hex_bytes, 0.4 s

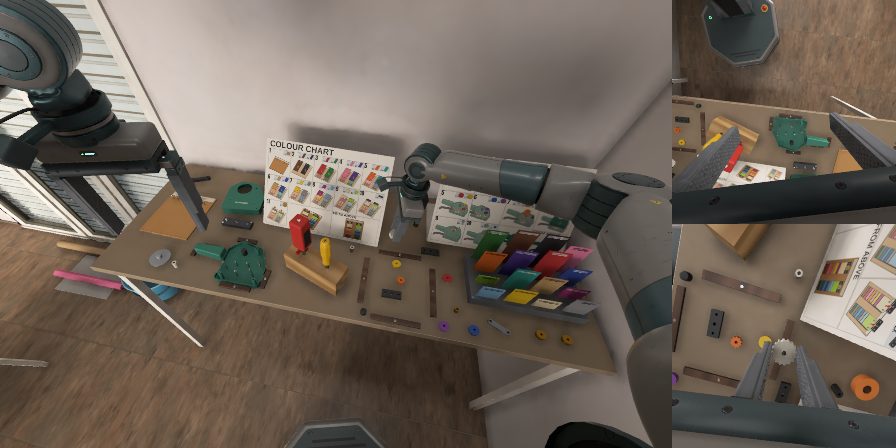R 181 646 526, -8 100 2, 5 -2 100, 34. L -290 343 298, 0 100 0, -100 0 -6, 128. Base. Camera 769, 0 76 65, 100 0 0

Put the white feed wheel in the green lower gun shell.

84F6BB8E9800800800CF6800800800800800800000800800800
